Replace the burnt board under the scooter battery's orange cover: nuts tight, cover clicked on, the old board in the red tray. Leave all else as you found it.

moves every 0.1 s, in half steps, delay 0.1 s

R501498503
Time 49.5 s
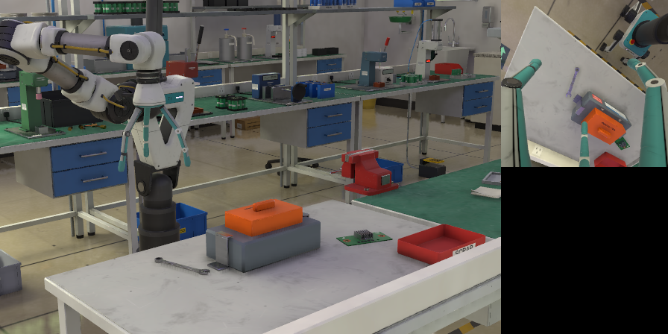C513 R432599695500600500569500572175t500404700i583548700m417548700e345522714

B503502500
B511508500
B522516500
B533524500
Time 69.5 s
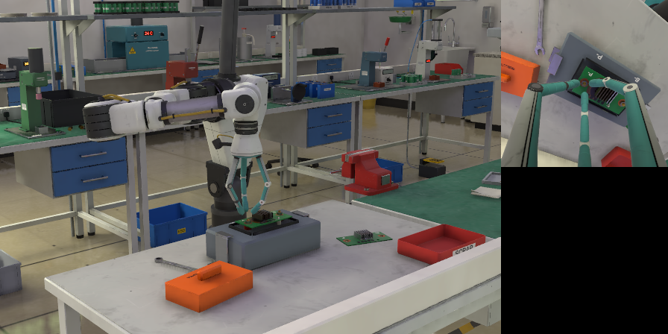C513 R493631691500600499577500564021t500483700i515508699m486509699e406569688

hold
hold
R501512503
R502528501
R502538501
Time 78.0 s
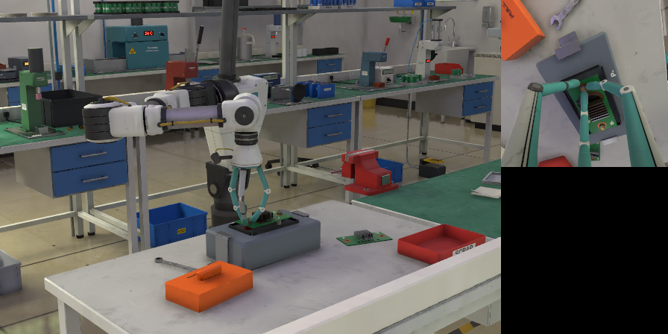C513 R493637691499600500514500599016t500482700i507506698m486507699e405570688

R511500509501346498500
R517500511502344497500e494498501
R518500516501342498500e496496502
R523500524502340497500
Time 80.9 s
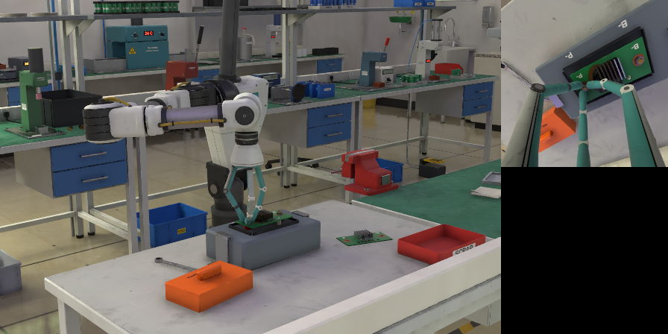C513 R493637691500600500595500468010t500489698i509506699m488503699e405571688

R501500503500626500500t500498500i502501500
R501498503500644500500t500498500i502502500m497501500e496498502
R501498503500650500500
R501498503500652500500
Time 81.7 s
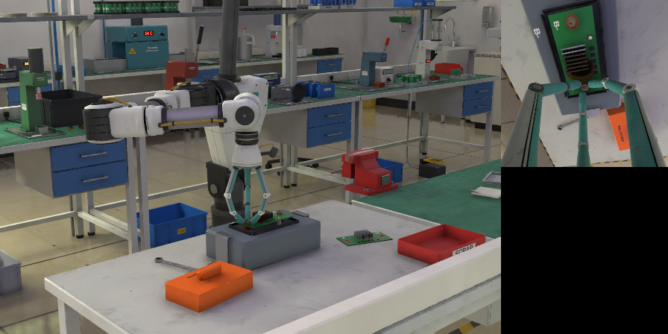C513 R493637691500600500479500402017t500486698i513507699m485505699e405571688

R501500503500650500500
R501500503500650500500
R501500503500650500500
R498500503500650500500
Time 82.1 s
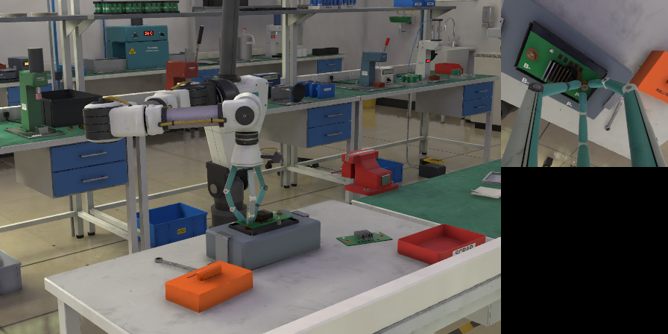C513 R494637691500600500420500440017t500486699i513507699m485505699e405570688

R500500504500650500500
R498500503500650500500e493498503
R500500504500650500500
R501498503500650500500i500503501
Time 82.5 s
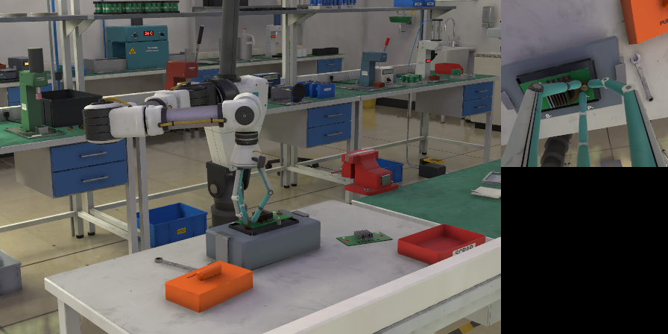C513 R493637691500600500401500516017t500486699i513507699m485505699e405571688

R501500503500650500500
R501500503500650500500
R500500504500650500500
R500500504500650500500
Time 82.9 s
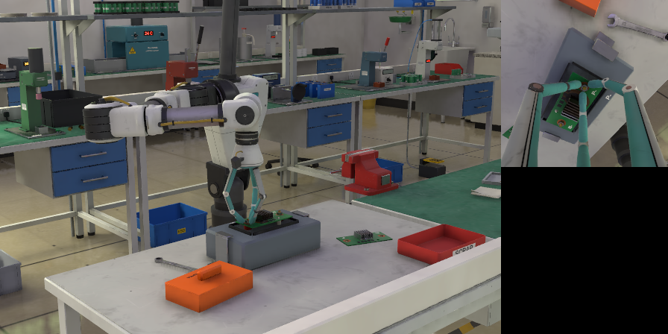C513 R493637691500600500452500588017t500486699i512507699m485505699e405570688

R500500504501650498500e492498505
R501500503501650498500
R501500503501650498500i501503501
R501500503500642500500t500500501i499501501m502503501
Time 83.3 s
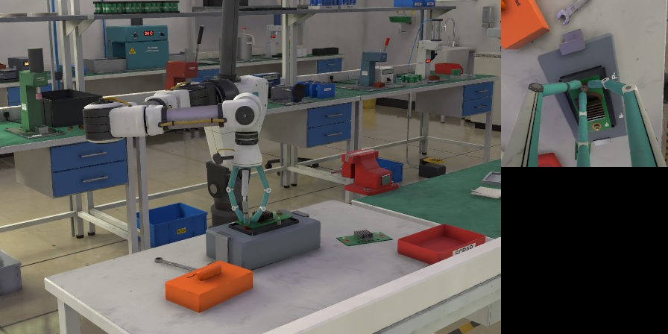C513 R493637691500600500521500598017t500486699i512507699m485505699e405570688

R501500503500604500500t500503501i497498501m504502501
R501498503500560500500
R501500503t500499500i496498500m504498500
R501500503500500500500t500499500i500501500m504497500
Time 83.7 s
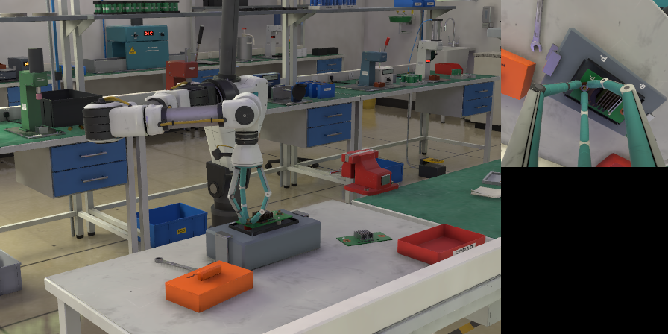C513 R493637691500600500575500567013t500487700i511506700m488507700e405570688

R502500501500456500500t500501500i498500500m501499500
R501500503500410500500t500507498i493497497m506497497
R501500503500374500500t500507498i492496497m507497497e494496501
R501500503500356500500t500506498i493495497
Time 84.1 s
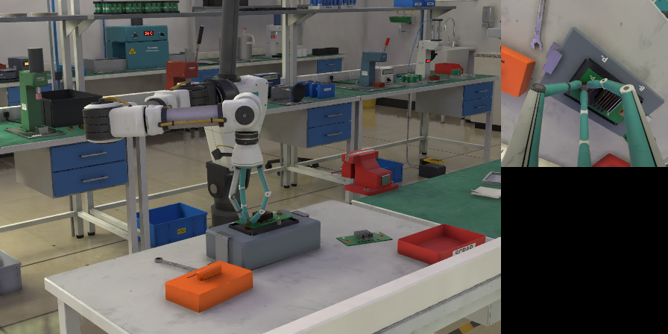C513 R493637691500600500565500576011t500488699i510506699m489505699e405570688

R501500503498352499500i494495498m507497498
R501500503498350499500
R501500503498350499500
R501500503499348502500
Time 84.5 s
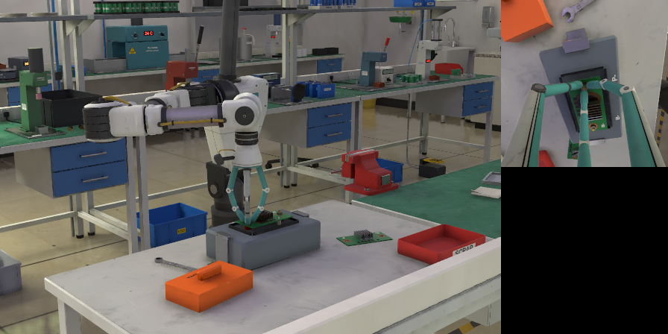C513 R493637691500600500493500600010t500489699i509506699m489505699e405570688

R501500503499348502500
R501500503500348500500
R500500504500350500500e491496503
R500500504500350500500
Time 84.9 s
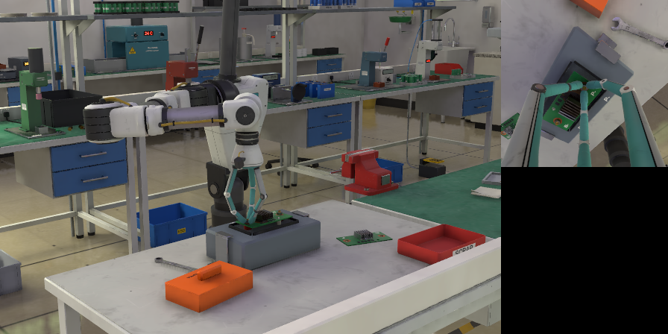C513 R494637691500600500416500555010t500489699i509506699m489505699e405570688

R500500504500350500500
R500500504500350500500
R500500504500350500500
R500500504500350500500
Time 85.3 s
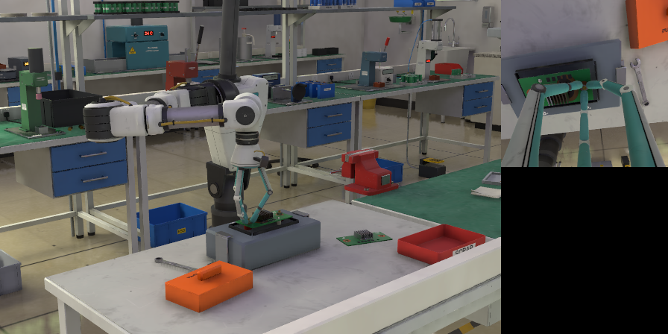C513 R494637691500600500401500488010t500489699i509506699m490505699e405570688

R500500504500348500500
R498500503500348500500
R498500503500348500500e491496503
R498500503500350500500
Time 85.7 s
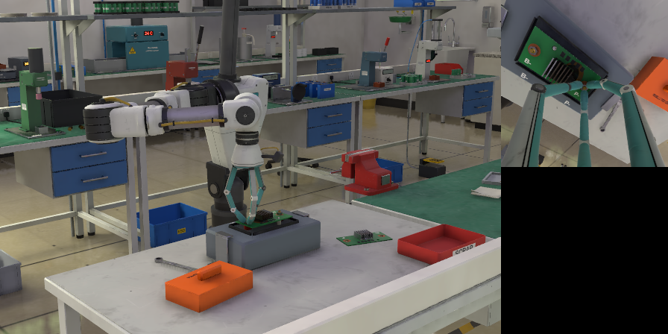C513 R494637691500600500449500414010t500489699i509506699m490505699e405570688

R500500504500350500500
R499500502500350500500
R499500502500350500500
R499500502500350500500
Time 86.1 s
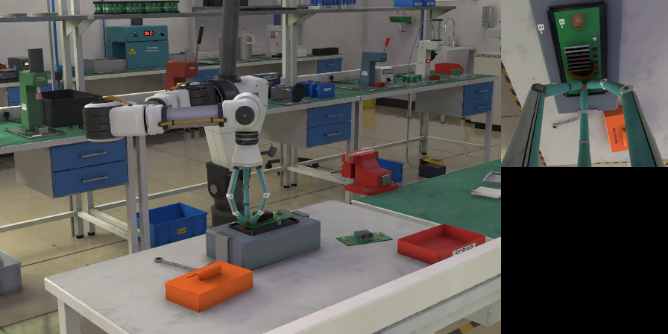C513 R494637691500600500527500404010t500489699i509506699m490505699e405570688

R499500502499350502500
R499500502499356502500
R501500503499394502500
R501500503500438500500
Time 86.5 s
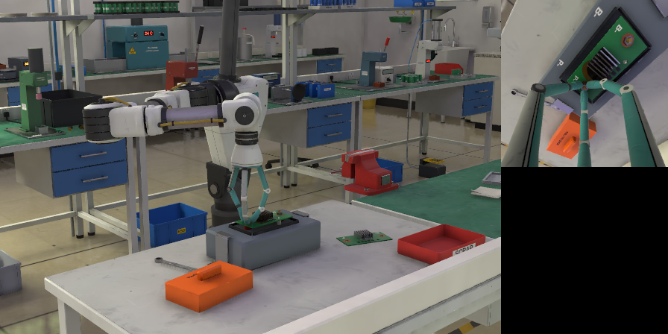C513 R494637691500600500588500452010t500489699i509506699m490505699e405571688

hold
hold
hold
hold
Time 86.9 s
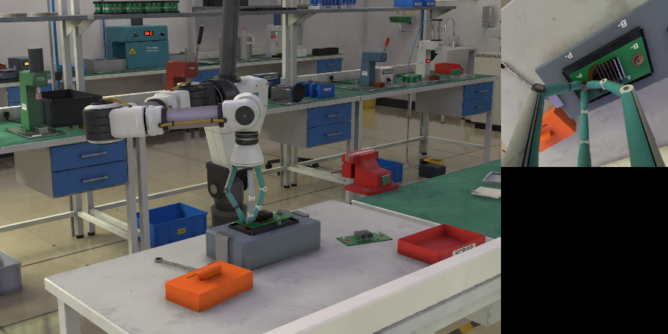C513 R494637691500600500595500469010t500489699i509506699m490505699e405571688

Rt500504499i495496498m505498499
R499500502500508500500t500501500i498499500m502499500
R499500502500546500500t500499500i501500500m499500500
R499500502500590500500t500499500i501501500m499501500e493494503
R501500503500626500500t500498500i502501500m498501500
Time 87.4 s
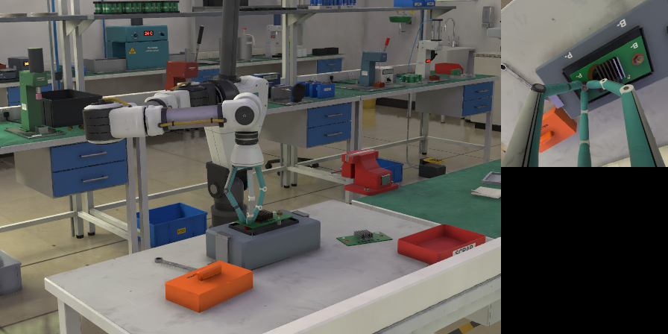C513 R494637691500600500593500464011t500488699i510506699m489506699e405571688

R501500503500644500500t500497500i502502500m497501500
R501500503500650500500t500497500i502503500m496501500
R501500503500652500500t500497500i502503500
R501498503500652500500m497501500
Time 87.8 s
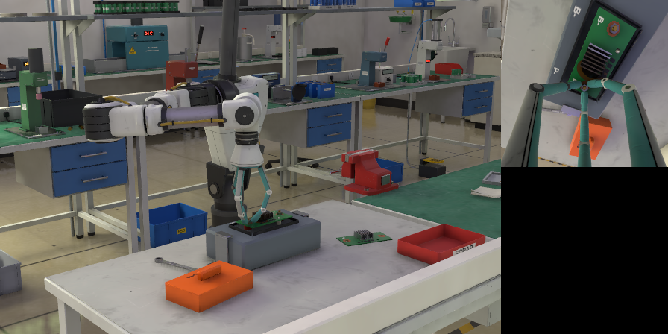C513 R494637691500600500548500412016t500486699i512507699m487507699e405570688

R501498503500652500500t500498500
R500498504500650500500i501502501m501500500
R500498504500650500500e493496503
R500498504500650500500t500499500i501500500m500499500
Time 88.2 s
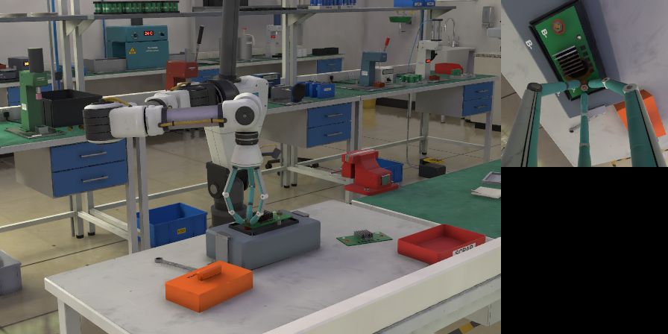C513 R493637691500600500460500408022t500483699i514508699m485511699e405571688

R501498503500650500500t500504499i494496498m505493498
R502500504500650500500t500505499
R501498503500650500500
R501498503500650500500t500497502i505503502m496502502
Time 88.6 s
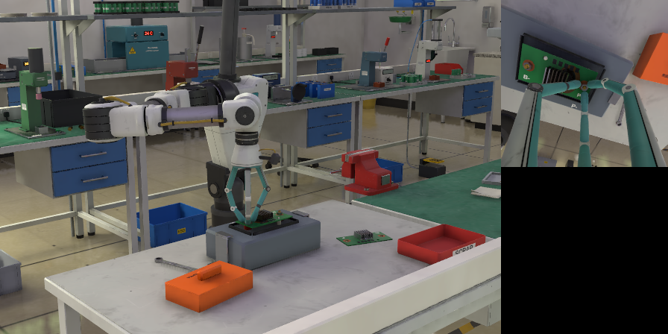C513 R494637691500600500406500466012t500487698i510506698m489506698e405570688

R500496504500650500500t500495502i506504502
R501496503500650500500i505505502m496502502
R501498503500650500500t500496500i504503501e493496503
R501500503500650500500t500498500i500501500
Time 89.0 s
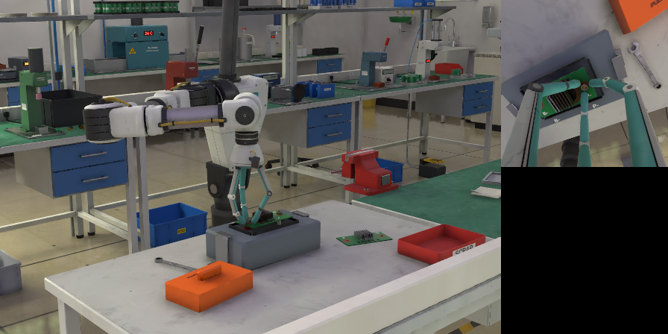C513 R494637691500600500406500535021t500483700i515509700m486508700e405571688

R501500503500650500500i499499499m499500500
R501500503500650500500t500501500
R501498503500650500500i496499499
R500498504500650500500t500501500i493501499
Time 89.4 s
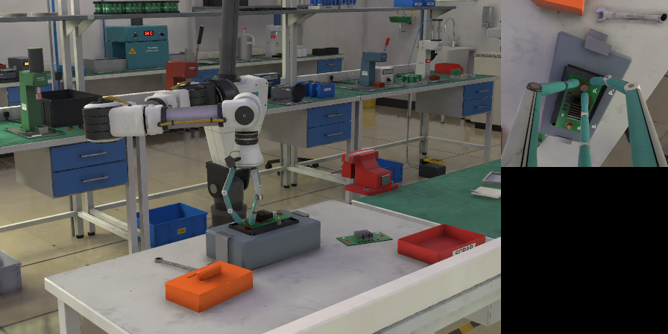C513 R493637691500600500471500596025t500482700i521506700m486509699e405570688

R501498506500650500500t500501500
R503498507500650500500i491504499e497498501
R505498508500644500500t500503500i489510500m501498500
R506498509500606500500t500505500i488510501m498499501
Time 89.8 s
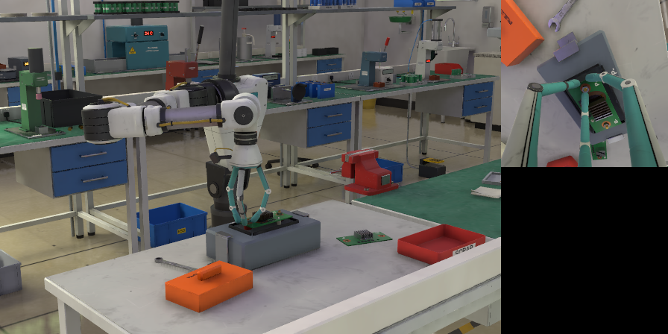C513 R493637690500600499540500592024t500483700i521495699m486510699e405570688

R502498504t500505500m499500500
Rt500501500i496498500
R499498502501500498500t500502499i498499499m502499499
R500500500500456500500t500506498i493496497m508496498
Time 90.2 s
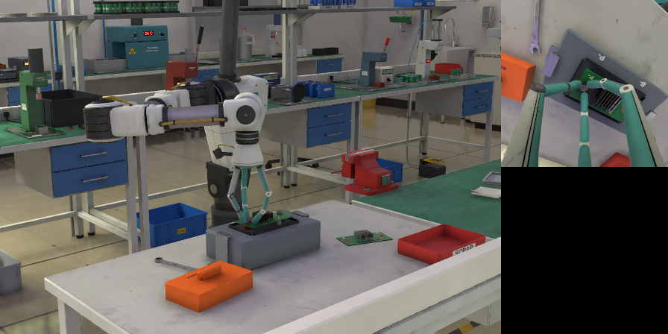C513 R494637691500600499576501565015t500487700i510506700m485509699e406570688

R500498500500412500500
R501498503500376500500t500503499i495496498m503498499
R501498503500358500500
R501498503500352500500t500503499e493498503
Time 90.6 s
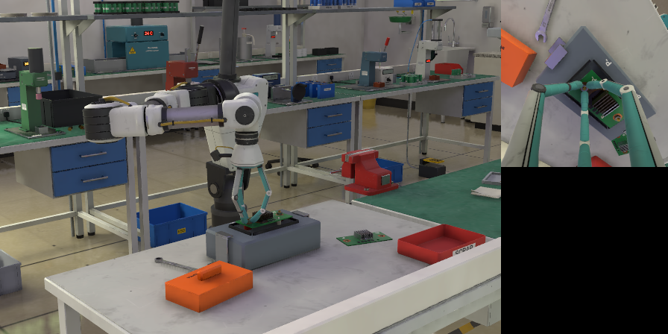C513 R493637691500600500549500587011t500489699i509506699m489507699e405570688

R501498503500350500500t500504499i495495498m504498499
R501498503500350500500t500505499i494495498m505498499
R501498503500350500500
R501498503498350499500m504498499
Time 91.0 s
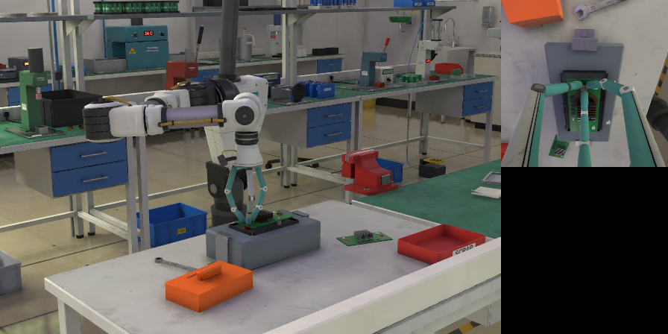C513 R493637691500600500472500596011t500488699i509505699m489506699e405570688

R501498503498350499500
R500498504498350499500
R500498504500350500500e496498502
R500498504500350500500
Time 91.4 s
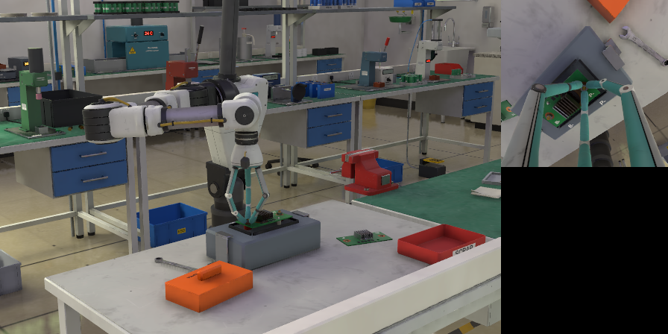C513 R493637691500600500411500546010t500488699i509505699m489506699e405571688

R500498504500350500500
R500498504500350500500
R500498504500350500500
R500498504500350500500
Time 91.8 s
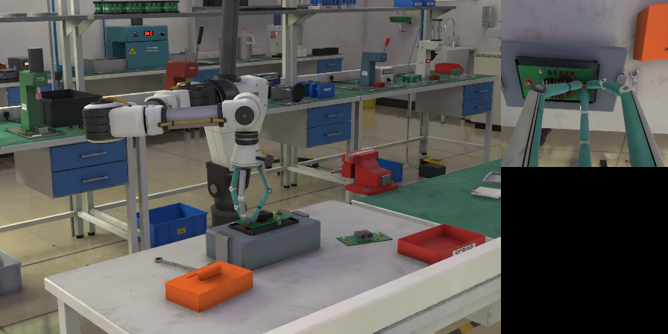C513 R494637691500600500409500458010t500488699i509505699m490506699e405570688

R500500504500350500500e496500502
R500498504500350500500
R500498504500350500500
R498500503500350500500
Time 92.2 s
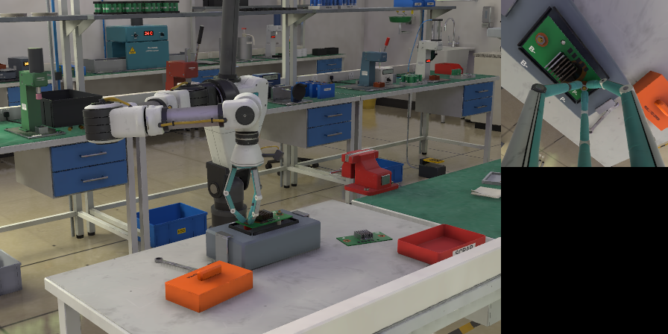C513 R494637691500600500468500405010t500489699i509505699m490506699e405570688

R498500503500350500500
R498500503500350500500e493498503
R498498503500350500500
R499498502498350499500
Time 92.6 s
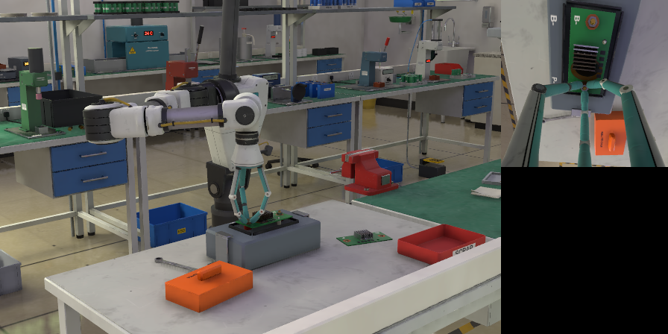C513 R494637691500600500537500407010t500489699i509506700m490507699e405571688

R499498502498358499500
R499500502497396501500
R499498502499440502500
hold
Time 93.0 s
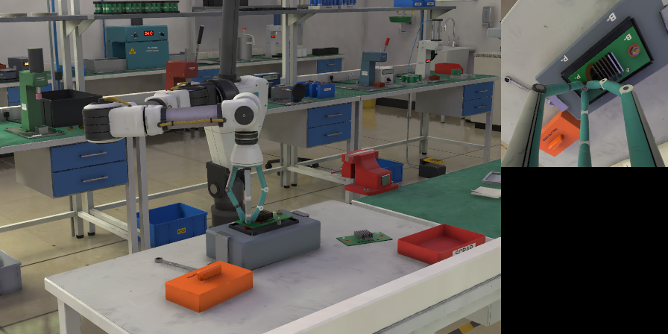C513 R493637691501600500591499458010t500489699i509506700m490507699e405570688

hold
R501500503500498500500
hold
Rt500503499i496496498m502499499
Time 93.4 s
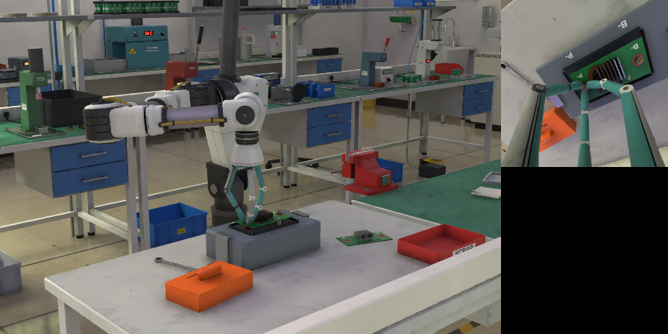C513 R494637691500600500595500469010t500489699i509506700m490507699e405571688

Rt500501500i499499500m501500500
R499498502500508500500t500499500i501500500m499500500
R499498502500546500500i501501500m499501500
R499498502500590500500t500498500i502501500m498501500
R501498503500624500500t500497500i502502500m498501500
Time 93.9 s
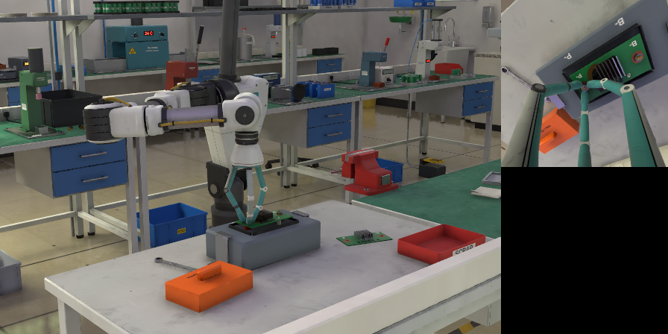C513 R493637691500600500591500458013t500488699i511506700m488507699e405571688

R501498503500642500500t500496500i503502500m498501500e496498502
R501498503500646500500t500498500i503503500m500500499
R501498503500650500500m501500500
R501498503500650500500t500499500m500500501
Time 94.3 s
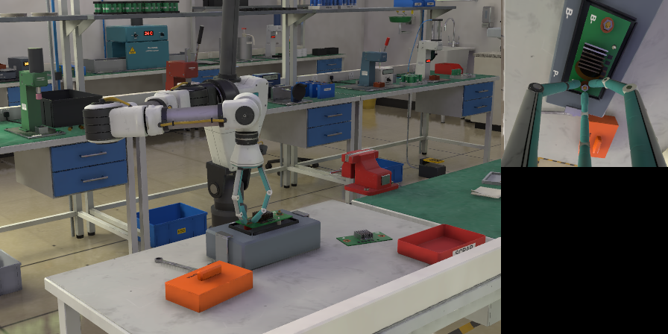C513 R493637691500600500529500404019t500485699i514508699m487508698e405570688

R501498503500650500500m500500501
R501498503500650500500e496496502
R501498503500650500500
R501498503500650500500
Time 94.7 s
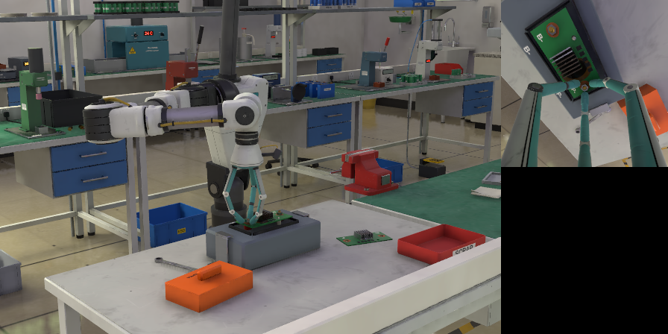C513 R493637691500600500460500409020t500484699i515509699m487508699e405571688

R501498503500650500500
R500498504500650500500m499500500
R500498504499650502500i500499500
R500498504499650502500
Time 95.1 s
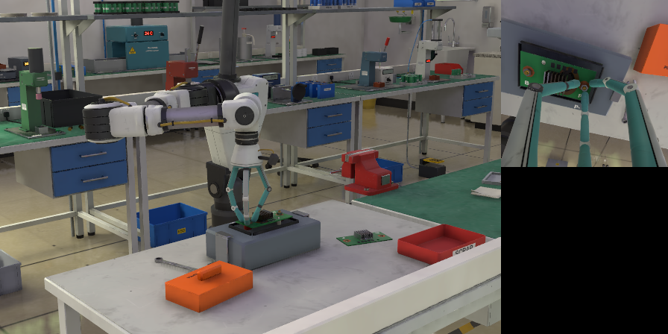C513 R493637691500600500403500476020t500484699i515509699m487508699e405570688

R501498503500650500500e496498502
R501496503500650500500
R501496503500650500500
R501496503500650500500
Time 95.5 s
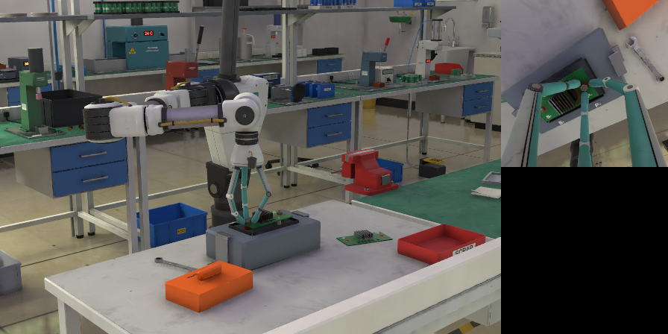C513 R493637691500600500411500545020t500484699i515508699m486508699e405570688

R501498503500650500500m499500500
R501498503500650500500
R501498503500650500500e496498502
R501498503500650500500
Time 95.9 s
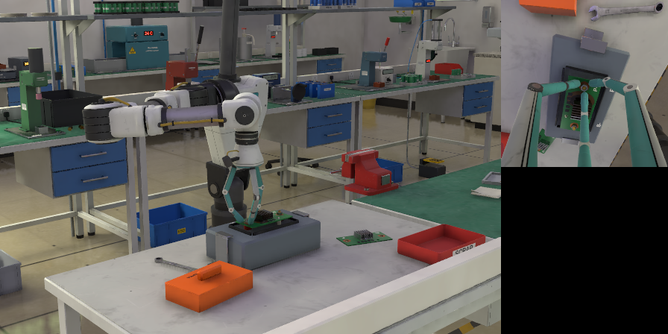C513 R494637691500600500471500596020t500484699i515508699m486508699e405570688

R501496503500650500500
R501496503500650500500
R498498503500642500500t500502500i498499500m502499500
R498498503500604500500t500505500i496498500m504498500
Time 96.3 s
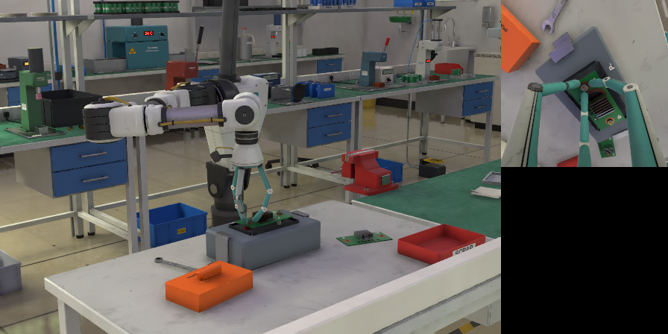C513 R494637691500600500558500582020t500484699i514508699m486508699e405570688

R501498503500560500500
Rt500505500i496498500m504498500
R501498503500500500500t500505500i496498500m504497500
R501498503500456500500t500499500i496498500m500499500
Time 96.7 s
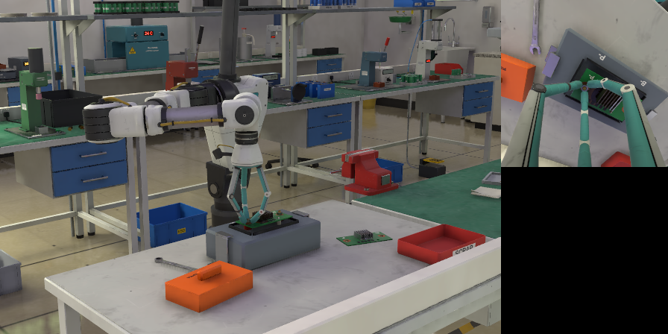C513 R493637691500600500576500565011t500489700i511506700m489506700e405570688

R501498503500410500500t500503498i496498498m504498498e496496502
R501498503500374500500t500506498i494496497m508496497
R501498503500358500500t500507498
R501498503500354500500
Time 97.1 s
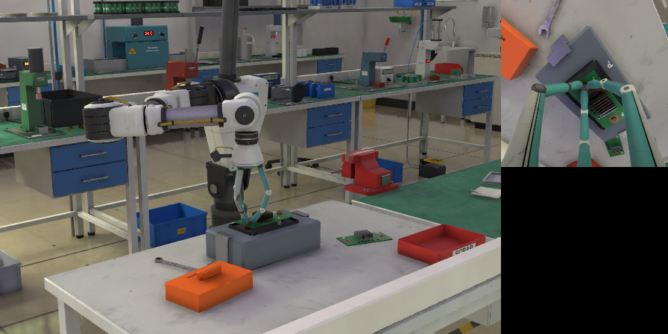C513 R494637691500600500541500591010t500489699i510506699m490506699e405570688

R500496504499352502500
R500498504497350501500
R500496504498350499500
R500498504500350500500e493498503
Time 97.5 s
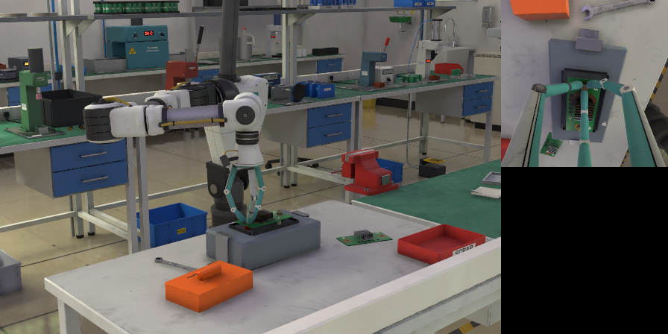C513 R494637691500600500453500588010t500489699i510506699m490506699e405570688

R500498504500350500500
R501498503500350500500
R500498504500350500500
R498498503500350500500
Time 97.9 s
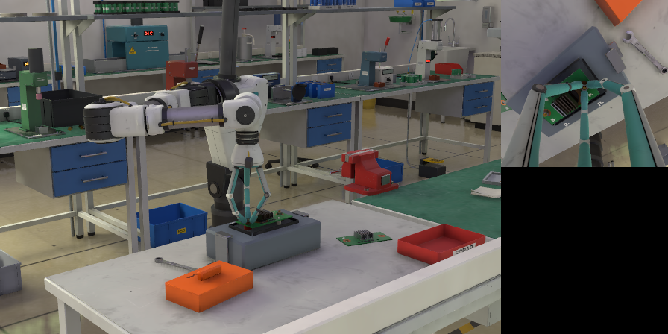C513 R494637691500600500407500537010t500489699i510505699m490506699e405570688

R498498503500350500500
R498498503500350500500e493498503
R501498503500350500500
R501498503498350499500t500506498i494496498m505497498
